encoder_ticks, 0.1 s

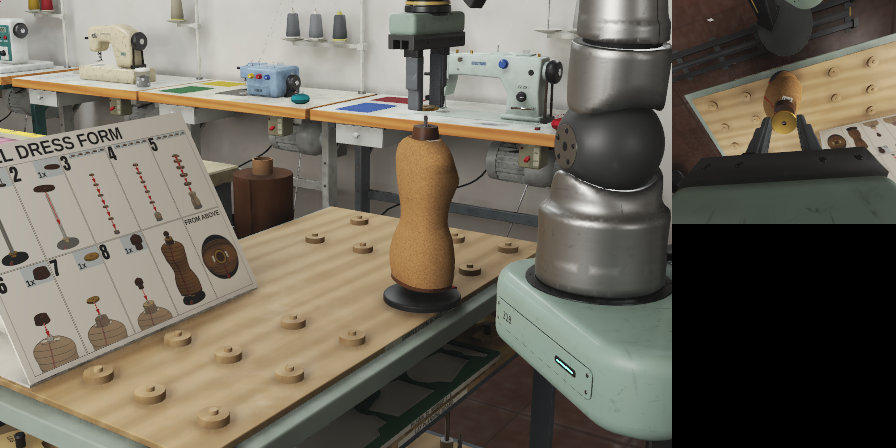R joints 90 -5 16 125 2 60 -14, 140 -318 310, 0 0 -100, 87 50 0, 35. Torso joints 570. Base. Camera 580 881 492, -24 -93 -27, -97 25 -1
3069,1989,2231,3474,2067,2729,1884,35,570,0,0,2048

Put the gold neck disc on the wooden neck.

3068,1991,2231,3479,2067,2722,1885,30,570,0,0,2048
